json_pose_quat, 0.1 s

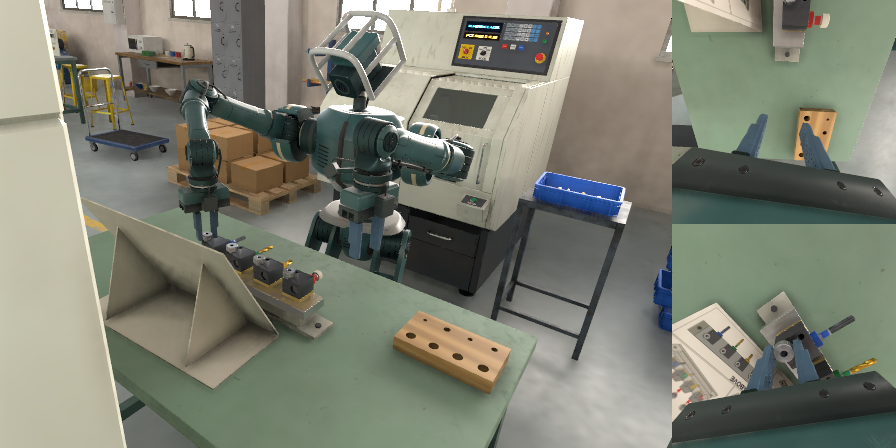R 516 -195 126, 0 0 -100, -86 52 0, 26. L 603 253 245, 0 0 -100, -93 36 0, 46. Base. Camera 1327 496 631, -84 -35 -41, -41 91 6
{"right": {"position": [0.516, -0.195, 0.126], "rotation": [0.000, 0.491, -0.871, 0.001], "gripper": 0.026}, "left": {"position": [0.603, 0.253, 0.245], "rotation": [0.001, 0.567, -0.824, -0.001], "gripper": 0.046}, "base": [0.000, 0.000, 0.000]}

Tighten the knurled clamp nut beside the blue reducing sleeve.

{"right": {"position": [0.515, -0.194, 0.126], "rotation": [0.000, 0.664, -0.747, -0.004], "gripper": 0.036}}
